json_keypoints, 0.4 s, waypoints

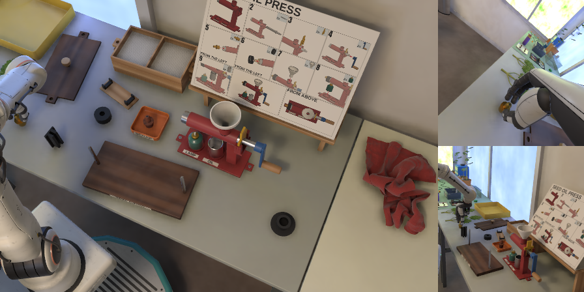R 319 442 51, -1 0 -100, -26 97 1, 25, tips 22 44 176, 33 90 178, 9 91 177, -14 57 93, -30 55 84. Base. Camera 127 -540 1307, 36 29 -89, 62 -78 0
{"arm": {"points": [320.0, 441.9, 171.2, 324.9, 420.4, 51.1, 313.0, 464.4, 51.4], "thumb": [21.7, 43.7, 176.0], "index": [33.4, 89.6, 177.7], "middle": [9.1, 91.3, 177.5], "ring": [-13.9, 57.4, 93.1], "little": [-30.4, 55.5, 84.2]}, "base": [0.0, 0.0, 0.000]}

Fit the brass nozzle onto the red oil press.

{"arm": {"points": [320.1, 441.0, 169.7, 324.1, 424.3, 49.6, 314.7, 459.2, 49.9], "thumb": [20.9, 47.5, 176.0], "index": [33.4, 83.3, 177.8], "middle": [9.1, 84.3, 177.5], "ring": [-13.9, 57.5, 94.1], "little": [-29.4, 55.4, 84.8]}, "base": [0.0, 0.1, 0.000]}
